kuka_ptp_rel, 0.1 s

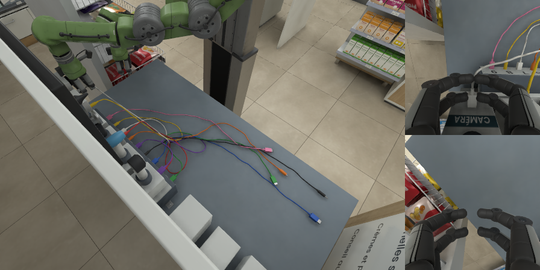R joints 9 -17 14 118 115 153 46, 350 -243 71, 0 0 -100, 50 86 0, 15, tips 19 -16 130, 18 16 130, -18 16 131, -18 -16 131. L joints -36 45 26 25 139 119 91, 566 -151 166, 0 1 -100, -10 99 1, 0, tips 18 9 129, 18 -5 130, -18 -14 130, -18 14 130. Torso joints 832. Base. Camera 629 619 821, -35 -38 -85, -74 67 1

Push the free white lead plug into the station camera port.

R: GRIP(15.3)
L: GRIP(23.1)
L: SET_thumb({thumb_x 0.0, thumb_y 1.8, thumb_z -0.1})
L: SET_index({index_x 0.0, index_y -2.5, index_z -0.3})
L: SET_middle({middle_x 0.0, middle_y -1.3, middle_z -0.1})
L: SET_ring({ring_x 0.0, ring_y 1.4, ring_z 0.0})
